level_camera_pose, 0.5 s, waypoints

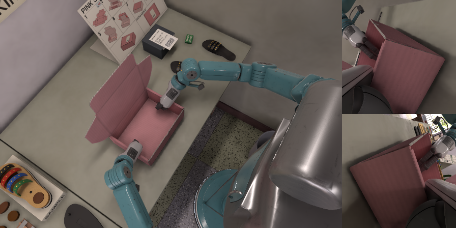R -50 993 469, -37 91 21, -52 -1 -85, 7, tips 14 33 124, 21 55 126, 5 55 126. L -177 992 256, -35 90 24, -54 2 -84, 8, tips 15 -36 124, 21 -58 125, 4 -59 125. Base. Camera 1818, -1 92 39, 100 1 0
R487748367463591521448499415007t500500500i500500500m500500500 L456748314465590524446502416008t500500500i500500500m500500500 B500500500

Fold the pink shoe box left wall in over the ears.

R488734367466591522440497420032t500487500i500516500m500516500 L456735314467589532444509418032t500515500i500486500m500485500
